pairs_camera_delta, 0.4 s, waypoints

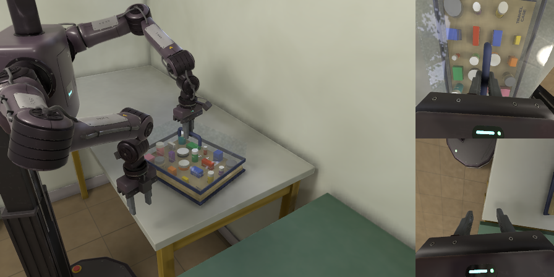R -204 202 964, -2 86 51, 65 -38 66, 49. L -74 -17 1217, -2 86 51, -65 38 -66, 13. Base. Camera 771, 2 -86 -51

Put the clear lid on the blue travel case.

R: position x=-1 y=+0 z=+0 rotation rx=+0.0 ry=+0.0 rz=-0.1 | L: position x=-2 y=+20 z=+12 rotation rx=+0.0 ry=+0.0 rz=-0.1 grip=-13 | base forward=+0 left=+0 turn_left=+0.0
